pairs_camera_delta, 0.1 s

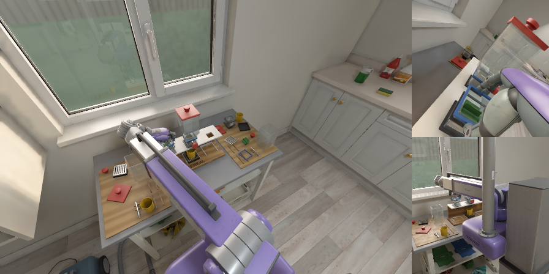R -210 25 878, 13 59 80, 86 -46 21, 63, tips 15 8 122, 24 86 123, 7 86 123, -8 28 66, -17 31 58. Base. Camera 874, 0 -71 -71

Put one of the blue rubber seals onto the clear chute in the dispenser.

position x=+2 y=+0 z=+1 rotation rx=-1.0 ry=-1.4 rz=+1.4 grip=-15 thumb thumb_x=+2 thumb_y=+20 thumb_z=-2 index index_x=-1 index_y=-12 index_z=+0 middle middle_x=+0 middle_y=-9 middle_z=-1 ring ring_x=-1 ring_y=+1 ring_z=-1 little little_x=+0 little_y=+1 little_z=-1 | base forward=+0 left=+0 turn_left=+0.0
